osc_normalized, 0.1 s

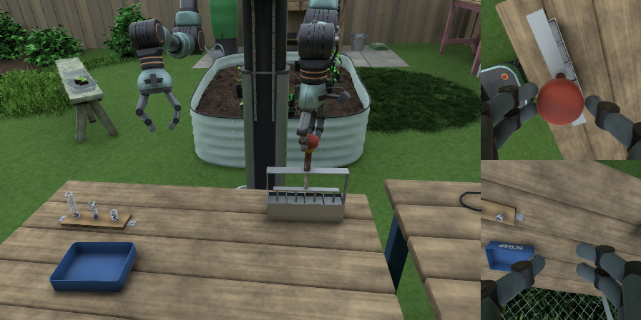R 586 -196 257, 31 13 -94, -39 92 0, 31, tips 0 -25 145, 12 24 146, -12 24 146. L 598 196 241, 0 0 -100, 95 -33 0, 48, tips 0 34 145, 12 -31 146, -12 -31 146. Base. Camera 1347 181 618, -84 -18 -50, -19 98 -4

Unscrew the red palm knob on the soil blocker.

[0.000, 0.000, 0.000, 0.000, 0.000, 0.000, 0.50, 0.000, 0.000, 0.000, 0.000, 0.000, 0.000, 0.000, 0.000, 0.000, 0.000, 0.000, 0.000, 0.000, 0.001, -0.321, 0.23, 0.000, 0.000, 0.000, 0.000, -0.006, 0.000, 0.000, 0.000, 0.000, 0.000, 0.000, 0.000]
